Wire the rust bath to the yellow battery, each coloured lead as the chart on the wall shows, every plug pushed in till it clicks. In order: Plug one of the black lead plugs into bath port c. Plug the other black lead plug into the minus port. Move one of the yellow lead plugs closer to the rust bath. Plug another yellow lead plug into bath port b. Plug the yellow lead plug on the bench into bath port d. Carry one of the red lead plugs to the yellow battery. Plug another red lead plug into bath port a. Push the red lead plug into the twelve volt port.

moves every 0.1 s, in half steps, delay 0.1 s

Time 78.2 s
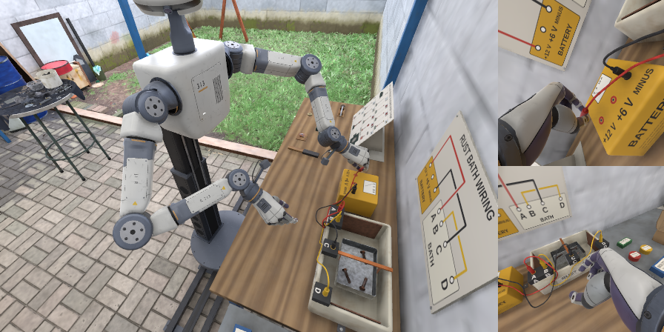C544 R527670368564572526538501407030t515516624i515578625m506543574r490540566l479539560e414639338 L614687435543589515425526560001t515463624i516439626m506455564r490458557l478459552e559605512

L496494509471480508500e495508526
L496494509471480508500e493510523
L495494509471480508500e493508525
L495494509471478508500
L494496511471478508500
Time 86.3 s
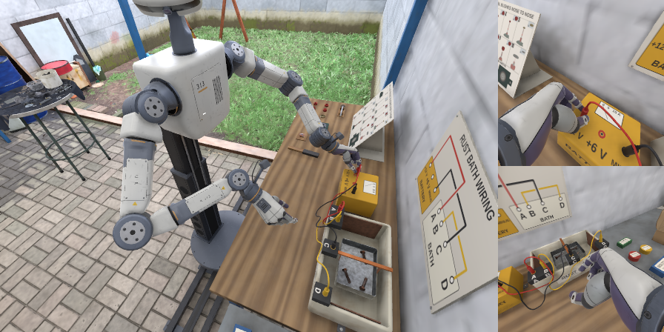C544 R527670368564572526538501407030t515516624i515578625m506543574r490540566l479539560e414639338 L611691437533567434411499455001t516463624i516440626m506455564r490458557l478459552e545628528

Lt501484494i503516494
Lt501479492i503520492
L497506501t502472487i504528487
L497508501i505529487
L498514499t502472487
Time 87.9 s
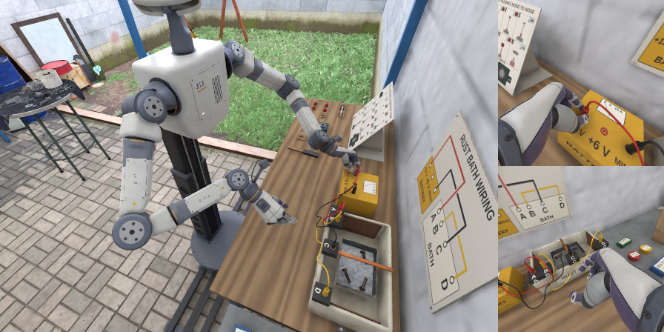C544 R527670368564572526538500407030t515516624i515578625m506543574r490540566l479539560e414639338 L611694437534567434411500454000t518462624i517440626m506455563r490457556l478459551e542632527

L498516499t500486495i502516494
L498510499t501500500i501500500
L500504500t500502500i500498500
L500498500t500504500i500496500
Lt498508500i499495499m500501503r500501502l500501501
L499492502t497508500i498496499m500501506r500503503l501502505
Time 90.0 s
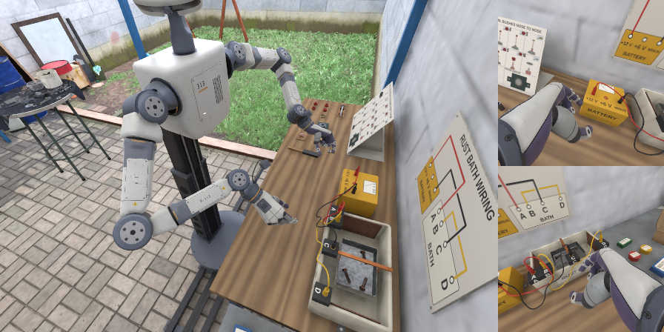C544 R527670368564572526538501407030t515516624i515578625m506543574r490540566l479539560e414639338 L581679455512569429401500484030t515485624i515423626m506457574r490460566l478461560e533611558

hold
hold
hold
hold
hold
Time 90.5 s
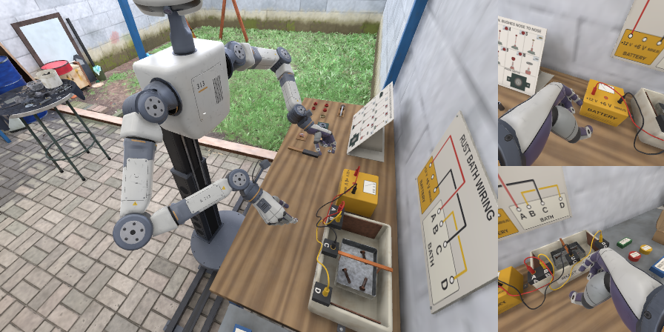C544 R527670368564572526538501407030t515516624i515578625m506543574r490540566l479539560e414639338 L580679455512569429401500484030t515485624i515423626m506457574r490460566l478461560e533611558

hold
hold
hold
hold
hold
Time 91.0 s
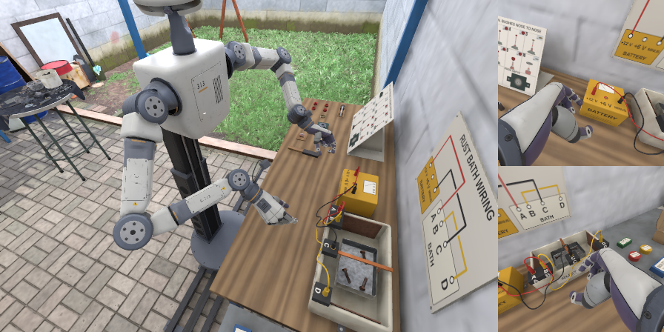C544 R527670368564572526538501407030t515516624i515578625m506543574r490540566l479539560e414639338 L581679456512569429401500484030t515485624i515423626m506457574r490460566l478461560e533611558

done
